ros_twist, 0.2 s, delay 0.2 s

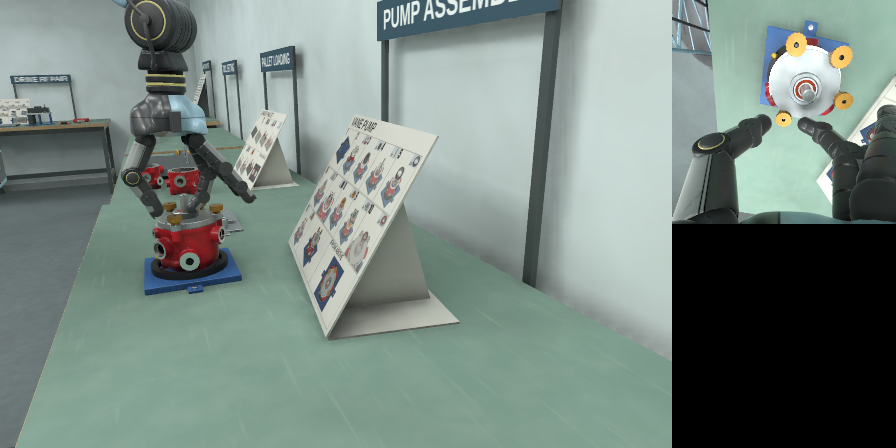R 470 -221 144, -5 -1 -100, 100 5 -5, 35, tips 0 -29 175, 30 120 161, 0 29 178, -30 119 162. Base. Camera 378 -1063 338, 40 87 -28, 91 -42 -2

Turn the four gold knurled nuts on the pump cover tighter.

twist: {linear: {x: 0.116, y: 0.186, z: 0.020}, angular: {x: -0.02, y: 0.02, z: 0.21}}
gripper: {position: 0.032}
thumb: {thumb_x: 0.000, thumb_y: 0.000, thumb_z: 0.000}
index: {index_x: 0.000, index_y: 0.000, index_z: 0.000}
middle: {middle_x: 0.000, middle_y: 0.000, middle_z: 0.000}
ring: {ring_x: 0.000, ring_y: 0.000, ring_z: 0.000}
cmd_vel: {linear: {x: 0.000, y: 0.000}, angular: {z: 0.00}}
